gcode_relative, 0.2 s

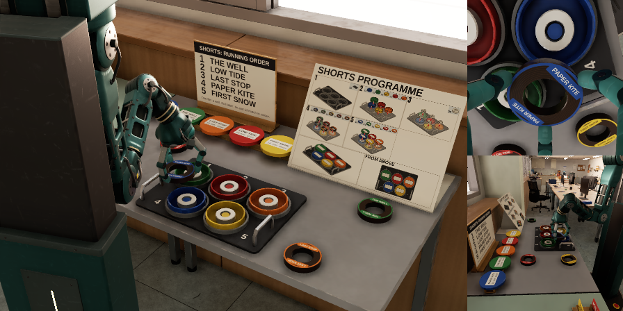R 374 -45 82, 1 0 -100, -26 97 0, 82, tips 0 -50 152, 42 24 152, -43 25 152. Base. Camera -874 -559 954, 81 24 -53, 26 -96 -2

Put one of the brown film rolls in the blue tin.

G91 G1 X-30.5 Y-21.7 Z-5.4 A0.0 B0.0 C-8.9 S66.9
